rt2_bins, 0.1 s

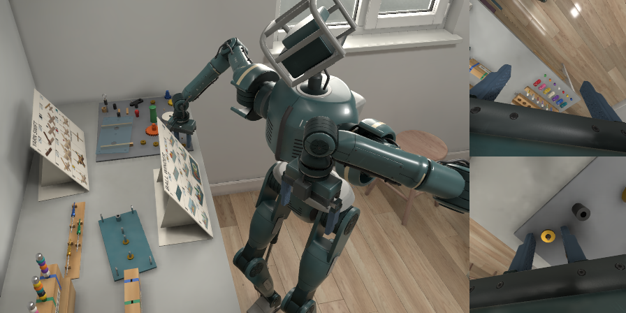R 67 -607 800, 0 0 -100, 51 -86 0, 41. L 358 260 1247, 0 0 -100, -4 100 0, 110. Base. Camera 926 625 1932, -54 -56 -63, -73 68 2

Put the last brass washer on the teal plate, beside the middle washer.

0 128 128 128 128 128 128 253 128 128 128 128 128 128 0 128 128 128
